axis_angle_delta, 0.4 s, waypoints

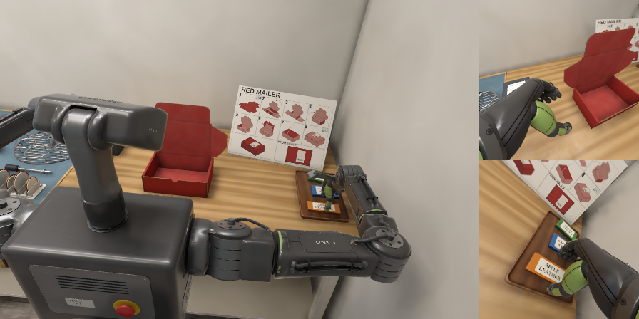R 474 -535 866, 1 0 -100, 100 -7 1, 64, tips 15 7 125, 21 86 126, 4 86 125, -13 87 122, -26 86 110. L 525 233 1000, -6 -58 -81, -100 10 0, 60, tips 15 -9 125, 21 -84 125, 4 -85 125, -12 -85 122, -27 -87 109. Base. Camera -355 -233 1587, 82 1 -57, 7 -100 7

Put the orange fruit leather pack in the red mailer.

right position: 0.0 0.0 -2.5; rotation: -0.63 -0.77 0.05 0.1; gripper: 4.1; thumb: 0.0 1.1 0.0; index: 0.0 -1.1 0.0; middle: 0.0 -1.3 0.0; ring: 0.0 -1.3 0.0; little: -0.1 -0.7 -0.1
left gripper: 6.0; thumb: 0.0 0.0 0.0; index: 0.0 0.0 0.0; middle: 0.0 0.0 0.0; ring: 0.0 0.0 0.0; little: 0.0 0.0 0.0
base: 0.0 0.0 0.0
